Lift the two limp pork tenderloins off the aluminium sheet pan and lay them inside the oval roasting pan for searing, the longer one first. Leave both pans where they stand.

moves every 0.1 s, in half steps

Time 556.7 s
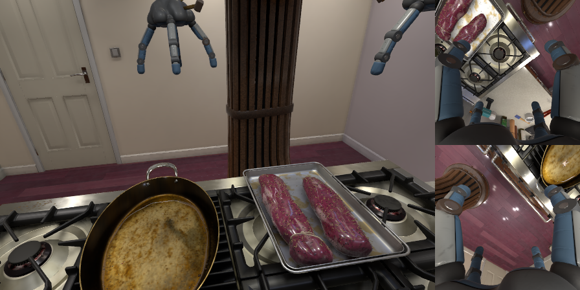C527 R465523435503600496401503486195t500390679i609500679m500609679r391500679e562440415 L608523384497600497482503598196t500610679i610500679m500390679r390500679e688468454

R500498502 L500498502
R505502495498498500500t500506500i494500500m500494500r506500500
R513508483496494501500t500512500i489500500m500489500r511500500
R526518466493488504500t500511500i489500500m500489500r511500500
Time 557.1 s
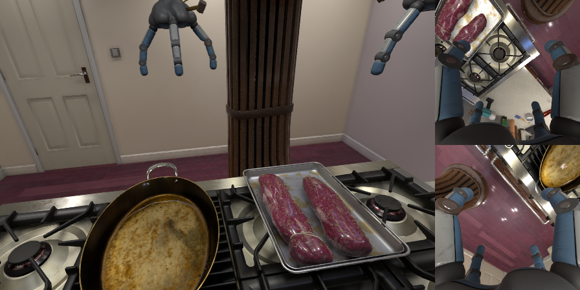C527 R467525432503600494401502483182t500400679i601500679m500601679r399500679e565440416 L608523383497600497482503598196t500610679i610500679m500390679r390500679e688468454

R541526447489482504500t500508500i489500500m500489500r511500500
R550534435485478505500t500506500i489500500m500489500r511500500e570518545
R554536430483476505500t500505500i489500500m500489500r511500500e567520548
R555540428483476505500t500506500i489500500m500489500r511500500e563524549
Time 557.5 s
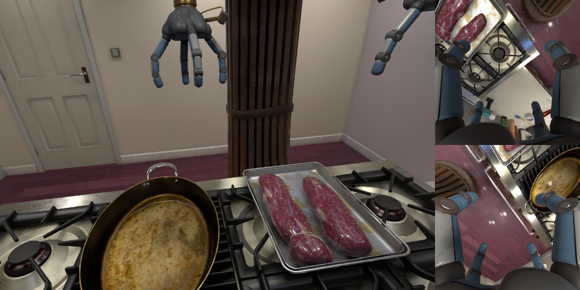C527 R478533417501599484406495467160t500408679i587500679m500588679r412500679e578444425 L608523383497600497482503598196t500610679i610500679m500390679r390500679e688468453

R553542428483474505500t500507500i489500500m500489500r511500500 L499498504
R553542428483474505500t500508500i489500500m500489500r511500500
R551544429483476505500t500508500i489500500m500489500r511500500
R553546426483476505500t500508500i489500500m500489500r511500500e536538538 Le495502497
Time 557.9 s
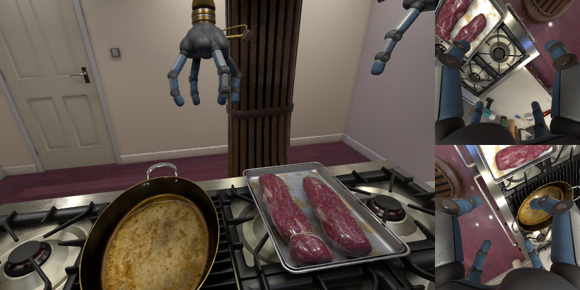C527 R490542400501596473414487451137t500418679i574500679m500574679r426500679e588452435 L608523384497600497482503598196t500610679i610500679m500390679r390500679e688468454

R551546427483476505500t500509500i490500500m500490500r510500500e534538536
R551546429483476505500t500509500i495500500m500495500r505500500e525542532
R549548429483476505500t500509500i497500500m500497500r503500500e520548529
R549548429482476503500t500504500e515548524
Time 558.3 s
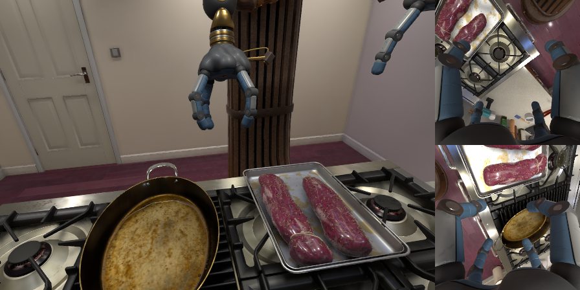C527 R501553383503592462425477438119t500429679i567500679m500567679r433500679e594461442 L608523384497600497482503598196t500610679i610500679m500390679r390500679e688468454

R548550432482476503500t500504500e510550520
R543546439485480505500t500501499i498500499m500498499r502500499
R535540448487484505500t500508499i487500498m500487498r513500498
R526530464490486502500t500503500i500500499m500499500r500500499
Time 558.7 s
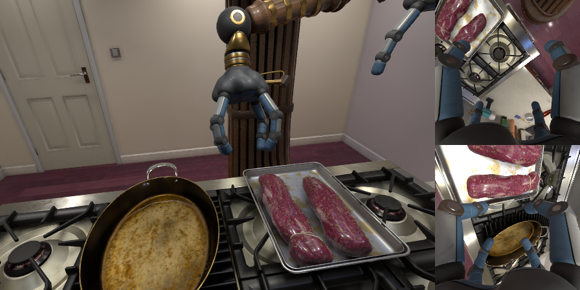C527 R511563370506589454435468431107t500434678i561500678m500561678r439500678e596471447 L608523384497600497482503598196t500610679i610500679m500390679r390500679e688468454

R516518477492490502500i503500500m500503500r497500500
R507508486i506500501r494500501
R501502496m500503500
hold
hold
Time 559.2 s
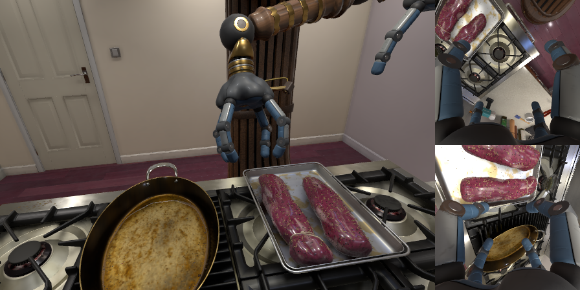C527 R513565367507587452437466430113t500434679i566500679m500566679r434500679e597474448 L608523384497600497482503598196t500610679i610500679m500390679r390500679e688468454

hold
hold
R494498503
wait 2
R500500502t500501500 L498498502
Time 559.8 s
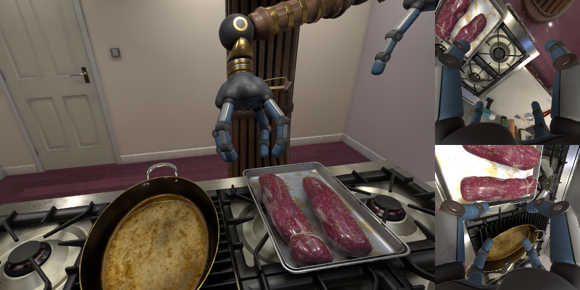C527 R512565367507587452437466430113t500434679i566500679m500566679r434500679e596474448 L608523384497600497482503598196t500610679i610500679m500390679r390500679e688468454

R507504495504498501500t500505500i495500500m500495500r505500500 L509498496496500499500
R520508486511498502500 L525498491489500498500
R537516472519500502500t500505500i495500500m500495500r505500500e498474488 L538498484483500497500
R552524463527500503500i496500500m500497500r504500500 L549496480481498496500
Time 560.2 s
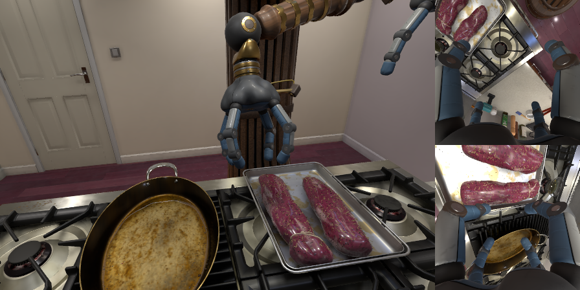C527 R517567364506591459438471427103t500439679i562500679m500562679r438500679e596472447 L613523381499599489482510598196t500610679i610500679m500390679r390500679e692468456

R559532458531500504500t500510498i486500498m500487498r514500498 L553496477479498496500
R555540459534500506500t500503499i496500499m500496499r504500499 L554496475479500496500
R544546465534500506500t500499500i502500500m500501500r498500500 L552496475479500496500e535500532
R531548473531498504500t500495501m500506501 L551496478479500496500e535502534
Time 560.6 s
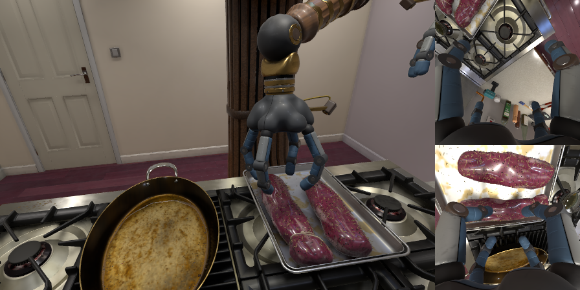C527 R529576356502599483439488422093t500443678i556500678m500556678r444500678e592470441 L626522375502597474482526595196t500610679i610500679m500390679r390500679e700468463

R518546486527498503500m500504501 L547496481479500496500e531508533
R505542495523500502500 L543496481481498496500e526510529
R500542500513500502500 L532496486485498497500e516508519
R498544502 L521498492489500498500e511508514
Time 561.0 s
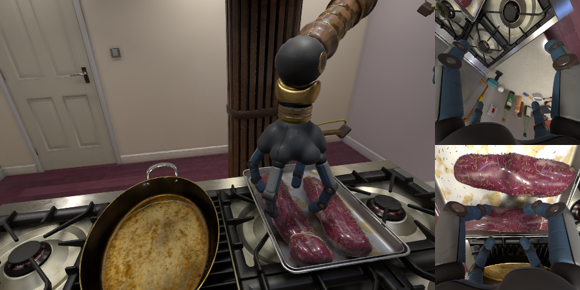C527 R531586354500600500440500420099t500440679i559500679m500559679r441500679e585476435 L636522370504592461482539590196t500610679i610500679m500390679r390500679e706469470

R500536502 L508498498e505506507
R501528504 Le500502500
R505526503
R507526503
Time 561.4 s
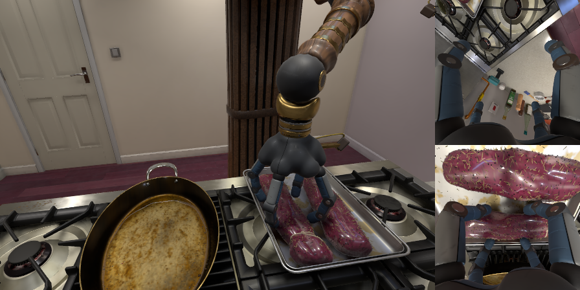C527 R532592354499600499440499420099t500440679i559500679m500559678r441500678e585480435 L637522369504591459482541589196t500610679i610500679m500390679r390500679e707470471

R503532504
R501532504r499500501 L498500498
R499530504m500502502
Rr498500502
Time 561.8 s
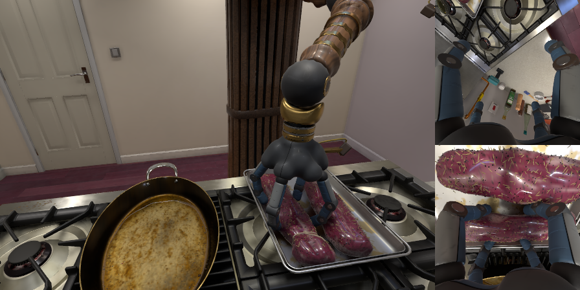C527 R533595354497600499440497420098t500440679i559500679m500558677r442500677e584482436 L638522369504591459482541589196t500610679i610500679m500390679r390500679e707470471

R497524505m500503503
Rr497501503
Rm499504503
Rt500501500m498505502
Rm498505502r496502503
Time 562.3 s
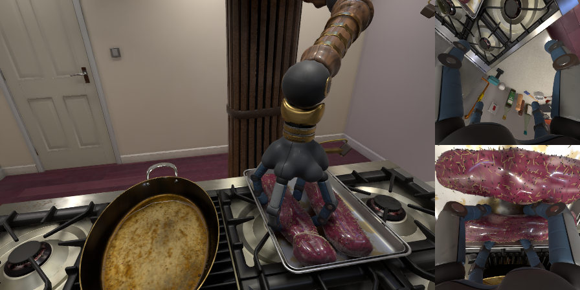C527 R533595354497600499440497420098t500440679i559500679m501558679r442499678e585483436 L637522369504591459482541589196t500610679i610500679m500390679r390500679e707470471

Ri501499501 L494496499
Rm498505502r496502502
Rr495501502 L494498499
Rm498505501
Rm498506501
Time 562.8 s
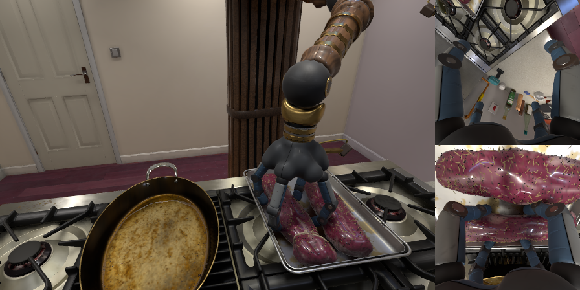C527 R533595354497600499440497420099t500440679i560500679m500559679r441500679e585483436 L637522369504591459482541589196t500610679i610500679m500390679r390500679e707470471

Rt500505500i494500499m499496500r500501500
Rm500495500
Rt500505500r501500500
Rt500505500i495500500m499501500r499500501
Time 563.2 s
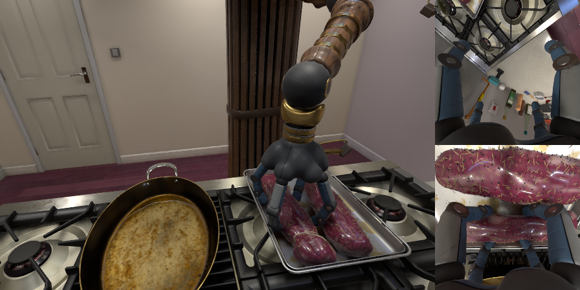C527 R533595354497600499440497420093t500444679i555500679m501557678r442499678e584483436 L637522369504591459482541589196t500610679i610500679m500390679r390500679e707470471

Rt500506500
Rt500502500i495500500
Rt500500499i495500500
Ri495500500r499500501
Ri494500500m500502501
hold
Rt500501500i494500499r499500501
Rt500500501i493500499
hold
Ri493500499
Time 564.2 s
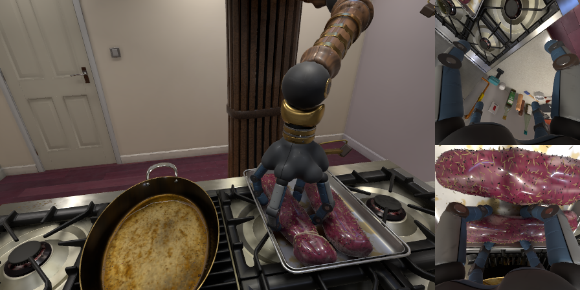C527 R533595354497600499440498420095t500443680i550500679m499558678r441500678e584483436 L637522369504591459482541589196t500610679i610500679m500390679r390500679e707470471

Rt500505498i494500498m501497500r503500500
Rt500512497i484500495m501486498r514500498
Rt500519495i474500491m500476495r524500495
Rt500519494i472501489m500474493r526500494
Rt500517495i475501490m500475493r525500494
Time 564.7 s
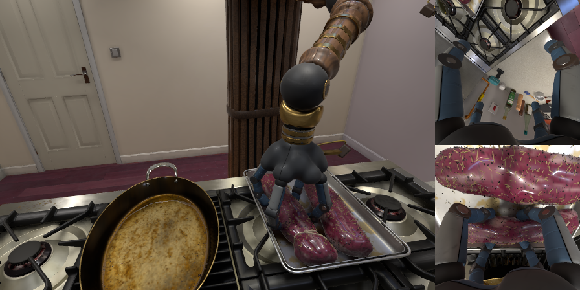C527 R532596354497600500440498420079t500452677i540498676m499550676r449500676e584483436 L637522369504591459482541589196t500610679i610500679m500390679r390500679e707470471

Rt500516495i478502491m501477493r524500494
Rm501478494
Rt500514496i480503493m501478494r523499494
Rm501478494
Rt500514496i481503493m501478494 L496500501
